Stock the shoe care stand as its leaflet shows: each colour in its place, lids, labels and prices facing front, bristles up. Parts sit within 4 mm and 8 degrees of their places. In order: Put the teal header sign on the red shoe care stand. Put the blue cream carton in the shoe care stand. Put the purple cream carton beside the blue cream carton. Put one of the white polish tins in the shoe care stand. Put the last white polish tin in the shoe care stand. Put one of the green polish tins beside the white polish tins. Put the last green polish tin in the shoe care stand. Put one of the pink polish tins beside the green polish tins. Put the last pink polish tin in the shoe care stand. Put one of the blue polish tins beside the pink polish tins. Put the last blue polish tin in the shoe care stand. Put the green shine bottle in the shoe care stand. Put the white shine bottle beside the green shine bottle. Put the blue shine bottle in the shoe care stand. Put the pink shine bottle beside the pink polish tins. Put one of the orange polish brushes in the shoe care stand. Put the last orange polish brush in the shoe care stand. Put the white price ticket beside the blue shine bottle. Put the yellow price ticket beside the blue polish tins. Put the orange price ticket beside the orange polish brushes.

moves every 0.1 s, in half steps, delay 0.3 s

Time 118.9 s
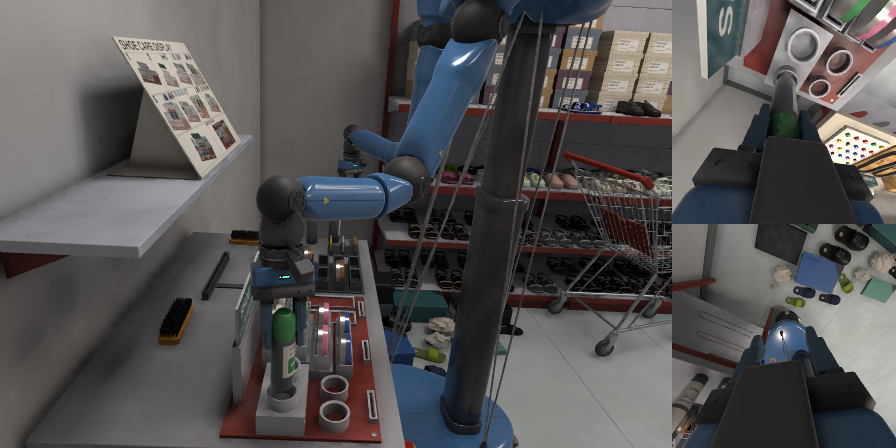C520 R521627681500600500579500562059e571571619 L485611403505598481597500524040e539556471

hold
hold
L502498500500496500500
L502500502500488500500
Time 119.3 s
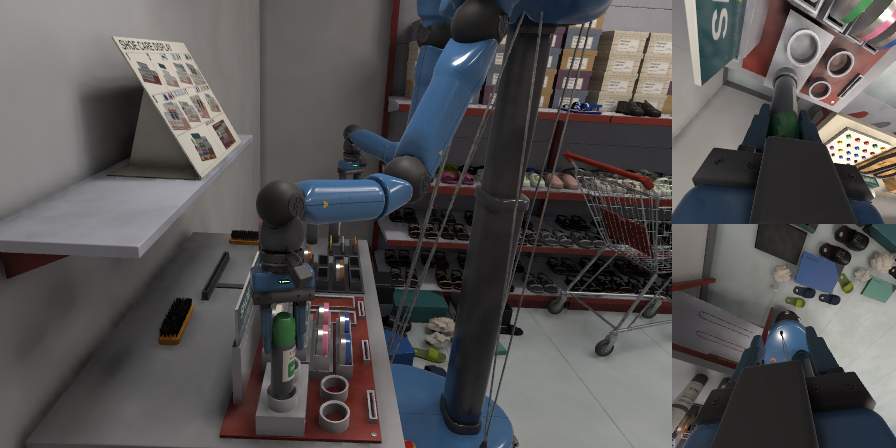C520 R521627681500600500579500562059e571571619 L485611403505598481597500524040e539556471

L500502502500488500500
L500502500
L500508500
L502514500
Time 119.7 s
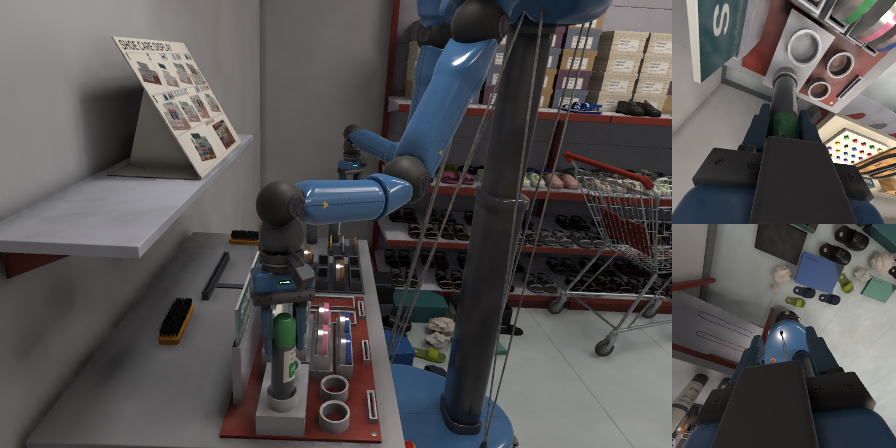C520 R521627681500600500579500562059e571571619 L485611403506598481596500529040e538556470

L502518500
L500520500
L500518500
L500516500
